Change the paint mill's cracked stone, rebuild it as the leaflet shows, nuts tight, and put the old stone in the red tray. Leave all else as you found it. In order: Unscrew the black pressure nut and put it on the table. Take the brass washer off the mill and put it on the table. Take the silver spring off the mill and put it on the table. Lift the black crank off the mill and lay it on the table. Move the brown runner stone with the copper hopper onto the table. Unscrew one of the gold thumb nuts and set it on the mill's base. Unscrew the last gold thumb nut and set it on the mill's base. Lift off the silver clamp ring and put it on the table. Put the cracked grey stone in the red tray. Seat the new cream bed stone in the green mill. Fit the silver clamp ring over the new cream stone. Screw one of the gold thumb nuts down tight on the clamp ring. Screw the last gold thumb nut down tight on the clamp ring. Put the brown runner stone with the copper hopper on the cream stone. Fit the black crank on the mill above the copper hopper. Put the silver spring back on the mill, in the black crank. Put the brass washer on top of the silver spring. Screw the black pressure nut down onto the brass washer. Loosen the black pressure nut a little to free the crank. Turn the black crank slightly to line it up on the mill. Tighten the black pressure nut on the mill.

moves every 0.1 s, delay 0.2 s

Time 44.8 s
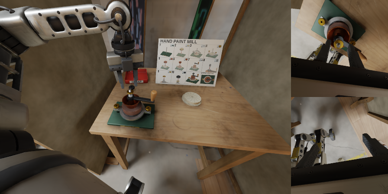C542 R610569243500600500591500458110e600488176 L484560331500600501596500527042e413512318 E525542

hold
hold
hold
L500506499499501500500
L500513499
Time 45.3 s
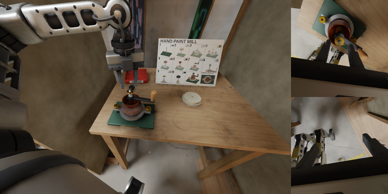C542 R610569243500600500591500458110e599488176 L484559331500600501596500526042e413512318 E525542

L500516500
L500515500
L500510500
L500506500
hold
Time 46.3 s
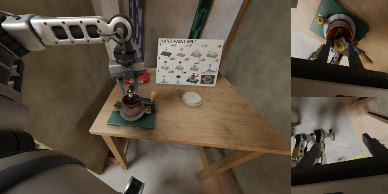C542 R610569243500600500591500458110e599488176 L484567331500600500597500526027e413515319 E525542

hold
L500500500500500500494
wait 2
L500494500
L500487500
L499481501
L497481504500501500500
L492492513500503500500
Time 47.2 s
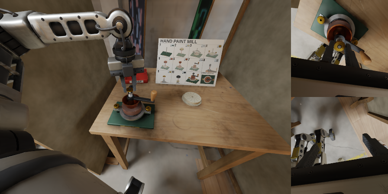C542 R610569243500600500591500458110e599488176 L484562331500600500597500526027e413513318 E525542

L488507521500505500500
L483523528500506500500
L479535533500507500500e490516498
L478543535500508500500e491516498
L478546534500508500500e495516500
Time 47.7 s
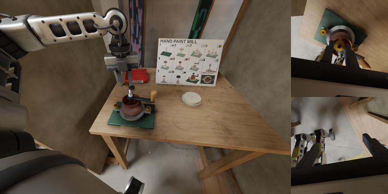C542 R610569243500600500591500458110e599488176 L476569343500600499599500516027e409518317 E525542

L479548533501508500500e497516501
L480548532501507500500
L483545527501506500500
L488541521501505500500
L493531513501503500500
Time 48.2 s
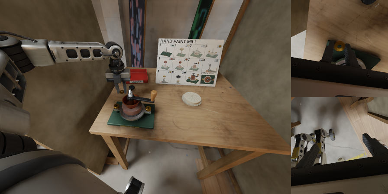C542 R610569243500600500591500458110e599488176 L465594360500600499600500503027e409527318 E525542

L497522506
L499513502
L500507500
L501503500
hold
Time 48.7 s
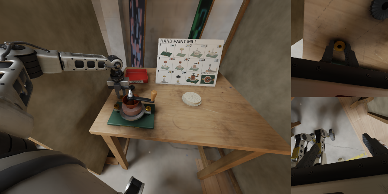C542 R610569243500600500591500458110e599488176 L463605364500600499600500500027e410530320 E525542

hold
L500501499500500500515
hold
hold
hold
L500499500
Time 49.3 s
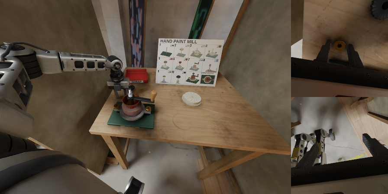C542 R610569243500600500591500458110e599488176 L463605364500600500600500500042e410531319 E525542

L500494500
L501483499500501500500
L503472497500502500500
L506462492500504500492
L509455485499507500500e497483496
L513452479499509500500
